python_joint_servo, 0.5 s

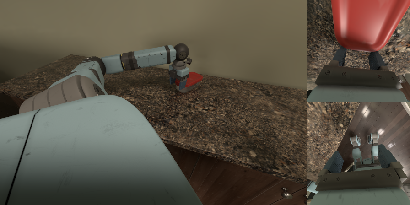R joints 108 13 -85 94 -72 98 -97, 510 32 291, 0 0 -100, 0 -100 0, 94. L joints 18 77 -14 106 77 -95 32, 488 582 64, 5 1 -100, 22 -98 0, 60. Torso joints 272. Camera 104 77 443, 33 70 -64, 90 -43 0
right.servo_j([1.878, 0.223, -1.480, 1.640, -1.258, 1.704, -1.690])
right.gripper.move(0.094)
left.servo_j([0.308, 1.340, -0.241, 1.858, 1.352, -1.662, 0.553])
left.gripper.move(0.060)
torso.move(0.272)

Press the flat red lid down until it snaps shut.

left.servo_j([0.592, 1.230, -0.377, 1.726, 1.319, -1.845, 0.498])
